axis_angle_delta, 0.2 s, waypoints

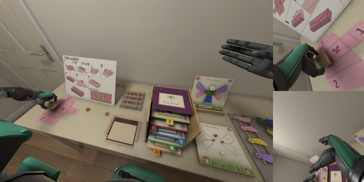R 466 -173 420, -3 98 17, 99 5 -11, 96, tips 15 -12 123, 21 106 124, 4 106 125, -13 107 122, -28 104 102. L 316 704 45, -13 29 -95, -99 -7 12, 32, tips 15 -14 124, 15 -78 125, 6 -45 63, -11 -42 56, -22 -42 51. Base. Head 17 39. Camera 127 25 520, 68 23 -70, 29 -96 -3

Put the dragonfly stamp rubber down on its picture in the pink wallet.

right position: 0.0 0.0 0.0
left position: 0.1 0.0 -0.4; rotation: -0.03 0.02 1.00 0.5; gripper: 1.7; thumb: 0.1 -1.4 -0.2; index: 0.2 1.5 -0.2; middle: 0.0 0.0 0.0; ring: 0.0 0.0 0.0; little: 0.1 0.1 0.1
base: 0.0 0.0 0.0
